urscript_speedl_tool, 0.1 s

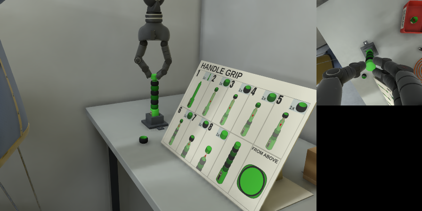R -16 228 1051, -1 100 0, 100 1 -7, 14, tips 0 -19 176, 15 17 178, -15 19 178. Camera 431, 0 32 95, 100 0 0

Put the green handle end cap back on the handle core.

speedl(in_tool([0.003, 0.011, 0.001, 0.00, 0.01, 1.74]), a=5)
rq_move(255)
set_thumb([0.000, 0.010, -0.010])
set_index([0.000, -0.010, -0.010])
set_middle([0.000, -0.010, -0.010])
